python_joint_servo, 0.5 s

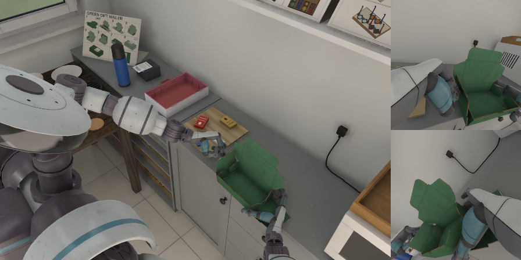R joints 59 44 -94 78 59 35 93, 689 -95 832, 11 99 -3, 99 -11 -4, 119, tips -1 -23 144, 30 160 130, 7 123 155. L joints 69 56 -90 100 5 -9 117, 690 133 892, 10 -71 -69, -99 1 -16, 0, tips 29 -54 100, 26 -60 154, 8 -54 93. Torso joints 547. Base. Camera 6 -515 1958, 46 56 -69, 76 -64 -1
right.servo_j([1.025, 0.772, -1.641, 1.365, 1.026, 0.617, 1.627])
right.gripper.move(0.119)
right.move_thumb(-0.001, -0.023, 0.144)
right.move_index(0.030, 0.160, 0.130)
right.move_middle(0.007, 0.123, 0.155)
left.servo_j([1.207, 0.981, -1.580, 1.752, 0.081, -0.156, 2.043])
left.gripper.move(0.000)
left.move_thumb(0.029, -0.054, 0.100)
left.move_index(0.026, -0.060, 0.154)
left.move_middle(0.008, -0.054, 0.093)
torso.move(0.547)
base.move(0.000, 0.000, 0.000)

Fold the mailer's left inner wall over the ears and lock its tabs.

right.servo_j([1.013, 0.750, -1.649, 1.327, 1.018, 0.675, 1.670])
right.move_thumb(-0.001, -0.019, 0.146)
right.move_middle(0.007, 0.115, 0.156)
left.servo_j([1.451, 0.895, -1.806, 1.840, 0.318, -0.460, 1.819])
left.move_thumb(0.029, -0.055, 0.099)
left.move_middle(0.009, -0.054, 0.093)
